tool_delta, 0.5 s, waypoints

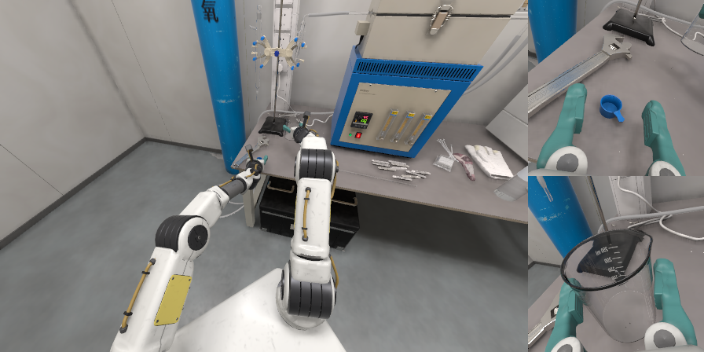R 143 436 790, -21 18 96, 98 0 21, 70. L -27 513 645, 13 25 96, 99 0 -13, 56. Camera 557, 0 70 71, 100 0 0

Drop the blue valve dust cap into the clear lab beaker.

R502500500500500500491 L500501502500501500500
